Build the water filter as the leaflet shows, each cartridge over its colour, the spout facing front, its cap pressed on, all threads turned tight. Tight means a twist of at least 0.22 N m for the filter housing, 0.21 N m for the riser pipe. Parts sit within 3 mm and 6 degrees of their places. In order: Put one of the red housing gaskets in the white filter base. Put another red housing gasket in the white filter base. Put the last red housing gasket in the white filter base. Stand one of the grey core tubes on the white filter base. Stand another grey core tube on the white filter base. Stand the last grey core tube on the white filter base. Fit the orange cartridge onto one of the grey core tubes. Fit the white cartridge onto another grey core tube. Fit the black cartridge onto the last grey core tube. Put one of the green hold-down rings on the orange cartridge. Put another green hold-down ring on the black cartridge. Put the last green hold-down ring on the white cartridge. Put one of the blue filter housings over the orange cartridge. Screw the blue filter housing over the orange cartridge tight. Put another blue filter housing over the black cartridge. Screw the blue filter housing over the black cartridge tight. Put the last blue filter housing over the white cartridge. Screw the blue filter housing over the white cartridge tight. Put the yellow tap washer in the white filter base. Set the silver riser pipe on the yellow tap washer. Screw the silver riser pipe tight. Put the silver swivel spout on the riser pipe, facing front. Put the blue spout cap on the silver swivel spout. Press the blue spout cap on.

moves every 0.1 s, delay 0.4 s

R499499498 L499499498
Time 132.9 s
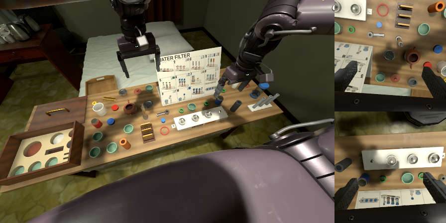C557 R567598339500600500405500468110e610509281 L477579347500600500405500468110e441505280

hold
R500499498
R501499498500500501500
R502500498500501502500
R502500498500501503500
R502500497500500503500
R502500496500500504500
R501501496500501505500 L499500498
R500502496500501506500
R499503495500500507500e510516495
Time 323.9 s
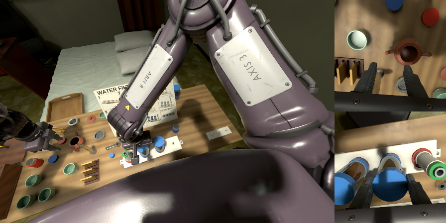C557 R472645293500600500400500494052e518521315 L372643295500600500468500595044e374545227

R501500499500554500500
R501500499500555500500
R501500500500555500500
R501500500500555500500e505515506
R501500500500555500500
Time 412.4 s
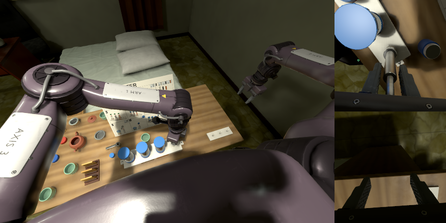C557 R618644369500600500532500405066e615549299 L511647305500600500512500599029e443550296

L499499498500443500500e498513500
L499499499500443500500
L499500499500455500483
L499500498500478500500
hold
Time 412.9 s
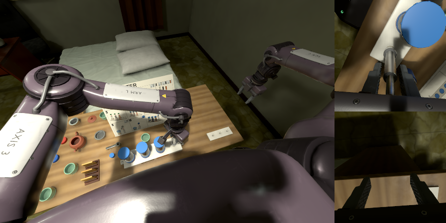C557 R618644369500600500532500405066e615549299 L511647305500600500417500556029e442553296

hold
hold
hold
L500499499500513500500
L500499499500536500500
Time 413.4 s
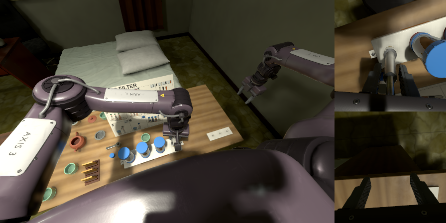C557 R618644369500600500532500405066e615549299 L511647305500600500400500507019e441557296

L500499499500552500490e507484501
L500499499500558500500
L500499499500558500500e508481500
L499499499500557500500
L499499499500558500500
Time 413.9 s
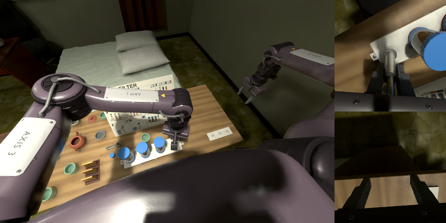C557 R618644369500600500532500405066e615549299 L511647305500600500409500542019e443553296

L499499499500558500500e511480498
L499499499500557500500
L499499499500557500500
L499499499500558500500
L499499499500558500500e507491498
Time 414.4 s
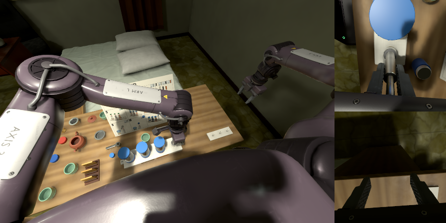C557 R618644369500600500532500405066e615549299 L511647305500600500496500600019e446542296

L499499500500557500500e503500500
L499499500500558500500e500504501
L500499500500558500500e502501500
L500499500500557500500e503500500
L500499500500557500500e503501500
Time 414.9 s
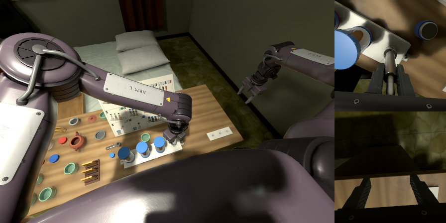C557 R618644369500600500532500405066e615549299 L511647305500600500587500549019e449536295

L500499500500558500500e502501500
L500499500500558500500e502501500
L500499500500558500500e503501500
L500499500500558500500e503501500
L500499499500557500500e503501500
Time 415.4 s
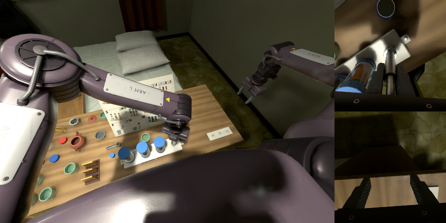C557 R618644369500600500532500405066e615549299 L511647305500600500584500445019e449536295

L500499499500557500500e503501500
L500499499500558500500e501504501
L500499499500558500500e503501500
L500499499500558500500e503501500
L500499499500558500500
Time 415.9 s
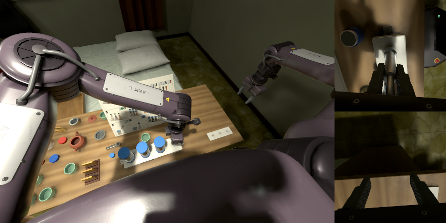C557 R618644369500600500532500405066e615549299 L511647305500600500490500401019e449536294

L500499499500558500500
L500499499500545500500
L500499499500521500500
hold
hold
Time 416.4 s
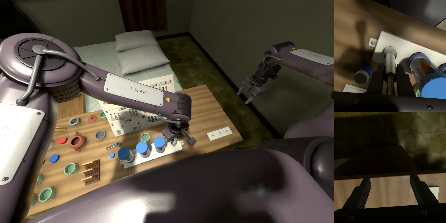C557 R618644369500600500532500405066e615549299 L511647305500600500407500464019e451533294

hold
L500499499500500500510
hold
hold
hold
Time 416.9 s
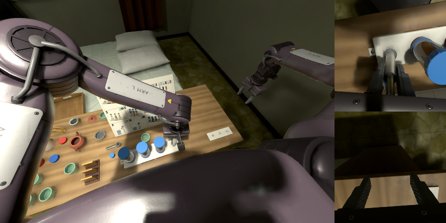C557 R618644369500600500532500405066e615549299 L511647305500600500400500493019e453531293

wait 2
L498500498500486500500
L498499498500463500500
L499499499500448500500
L499500499501443500500
L500500498500443500500
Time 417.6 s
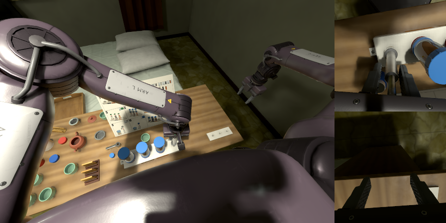C557 R618644369500600500532500405066e615549299 L511647305500600500400500490029e452532293

L500499498500443500500
L499499499500442500500
L499500499500442500500
L499500499500443500500
Re497500503 L499499499500443500500e498514501
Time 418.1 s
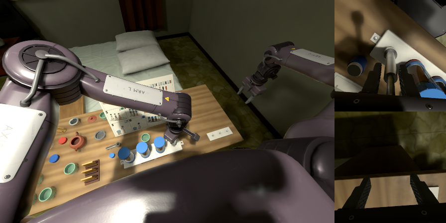C557 R618644369500600500532500405066e615549299 L511647305500600500453500412029e446542295

L500499498500442501500e501508501
L500499498501442501500e503501501
Re497498504 L500500498501443500500e502501500
L499500499500443500500e501501500
L499499499500442500500e501503501
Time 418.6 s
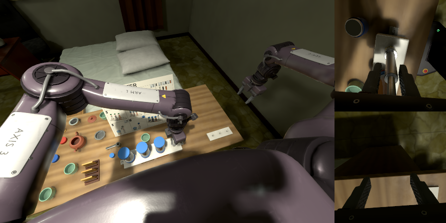C557 R618644369500600500532500405066e615549299 L511647305500600500557499418029e443550296

Re497500504 L499499499500442500500e503498500
L500500498500442500500e502501501
Re498500503 L500499498500443500500e502500500
Re497500504 L499499499500442500500e502498500
L499499499501442500500e501501500
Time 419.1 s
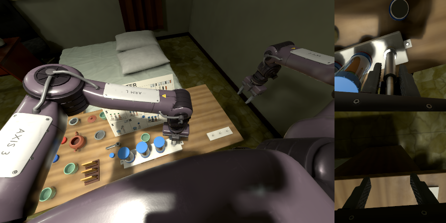C557 R618644369500600500532500405066e615548299 L511647305500600500599500514029e443551296

L499500499500442500500e501502501
Re498501504 L499500498500443500500e501503499
Re498504503 L499499499500443500500e502502500
L500499499500442500500e502503501
L500499499500442500500e502503501
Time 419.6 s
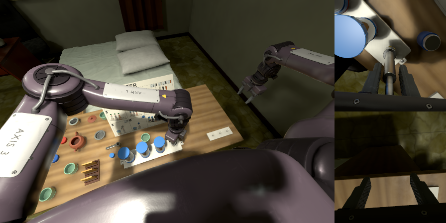C557 R618644369500600500532500405066e615548299 L511647305500600500533500594029e443551296

L499499498500443500500e502504501
L499499498500442500500
L499500499500442500500e500514500
L499500499500455500483
L499499499500479500500
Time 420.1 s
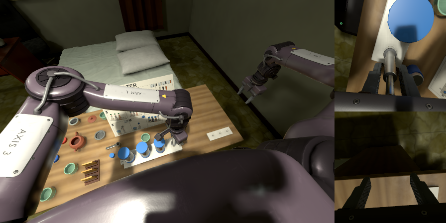C557 R618644369500600500532500405066e615549299 L511647305500600500431500573029e442552296

L499499499500495500500
hold
hold
hold
L500499498500513500500
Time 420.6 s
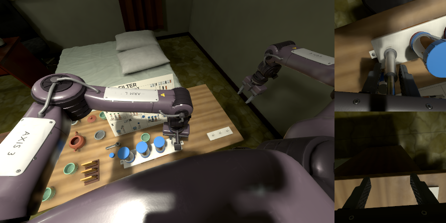C557 R618643369500600500532500405066e615549299 L511647305500600500400500507020e441556296

L500499498500537500490
Re497500505 L500499498500553500500e506484501
L499499498500557500500
L499499498500557500500e508480500
L499499499500558500500
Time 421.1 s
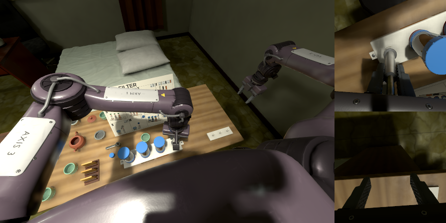C557 R618643369500600500532500405066e616549299 L511647305500600500406500533019e442555296

L499499499500558500500
L499499499500557500500
L499499499500558500500e512479497
Re497497504 L499499499500558500500
L499499500500557500500e508488498
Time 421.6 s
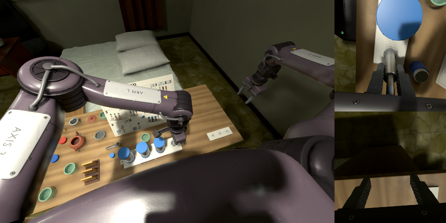C557 R618644369500600500532500405066e615550299 L511647305500600500485500599019e445545296

L499499500500557500500e505495499
L499499500500558500500e502500500
L499499500500558500500e502501500
L499499500500557500500e502500500
L499499500500558500500e502501500
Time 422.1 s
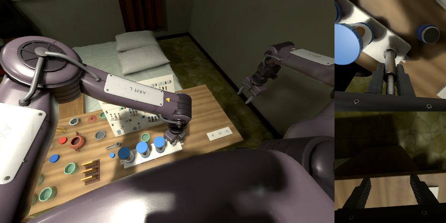C557 R618644369500600500532500405066e615549299 L511647305500600500581500558019e449537295

L500499500500558500500e502502500
L500499500500557500500e502502500
L500499500500558500500e503500500
L500499500500558500500e503500500
L500499500500557500500e503501500
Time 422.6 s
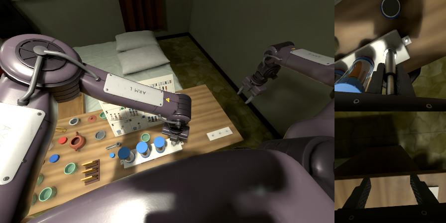C557 R618644369500600500532500405066e615549299 L511647305500600500589500454019e449536295

L500499500500557500500e503501500
L501499500500558500500e503502500
L501499499500558500500e501505501
L501499499500558500500e504501500
L500499499500558500500e503500500
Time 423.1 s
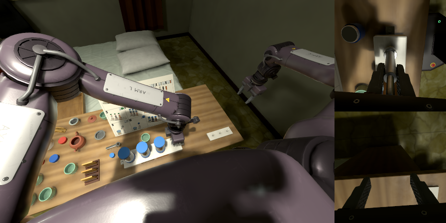C557 R618644369500600500532500405066e615549299 L511647305500600500500500400019e449536294

L500499499500558500500
L500499499500557500500
L500499498500544500500
L500499498500522500500
hold
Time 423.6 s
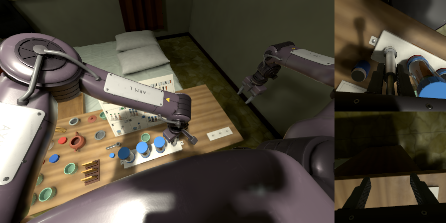C557 R618644369500600500532500405066e615549299 L511648305500600500411500455019e450535294

hold
hold
hold
L500499498500499500510
hold
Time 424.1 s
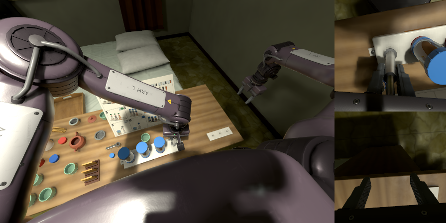C557 R618644369500600500532500405066e615549299 L511648305500600500400500494019e453531293

hold
hold
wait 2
L498500500500496500500
L498500500500476500500
L499499499501455500500
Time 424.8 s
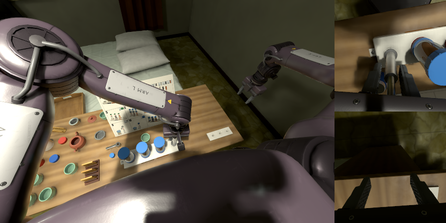C557 R618644369500600500532500405066e615549299 L511647305500600500400500493029e453531293

L500499498500445500500
L500499498500443500500
L499500499500442500500
L499500499500442500500
L499499499500442500500
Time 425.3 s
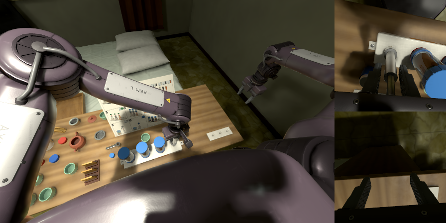C557 R618644369500600500532500405066e615549299 L511647305500600500419500441029e449537294

L499499498501443500500
L499500498501443500500
L500500499500443500500
L500499499500443500500e500511501
L499499499500443500500e502504501
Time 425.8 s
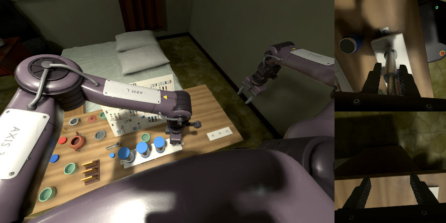C557 R618644369500600500532500405066e615549299 L511647305500600500516500401029e444548296

L499499499500442500500e502500501
L499500499500442500500e503502501
L499500498500443500500e503501501
L500499498500443500500e502500500
L499499499500442500500e503501501
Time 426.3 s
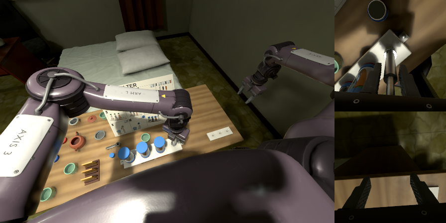C557 R618644369500600500532500405066e615549299 L511647305500600500595500469029e442552296

L499499499500442500500e503498501
L499499499500443500500e503501501
L500500498500443500500e503503501
L500500498500442500500e502501500
L499499499500443500500e503497501
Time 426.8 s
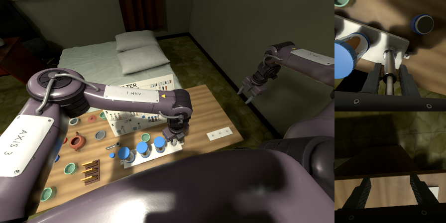C557 R618644369500600500532500405066e615549299 L511648305500600500571500570029e442553296

L499499499500443500500e501501500
L499499498500442500500e502501501
L499499498500442500500e501501500
L499499499500443500500e503501501
L499500499500443500500e501505500
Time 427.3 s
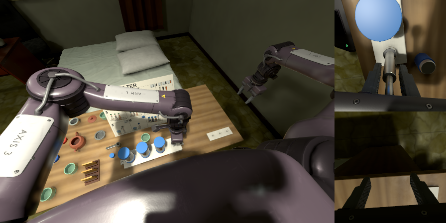C557 R618644369500600500532500405066e615549299 L511648305500600500471500596029e442553296

L500500499500446500483
L500499499500466500500
L499499499
hold
hold
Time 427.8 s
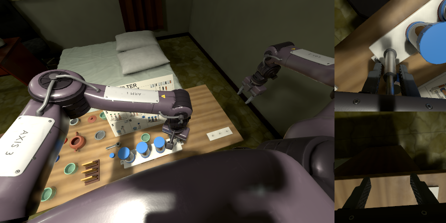C557 R618644369500600500532500405066e615549299 L511648305500600500402500521029e442556296

L500500498500500500500
L500500498500504500500
L500500498500524500490
L499500498500545500500e506485501
L499500498500554500500
L499500498500556500500
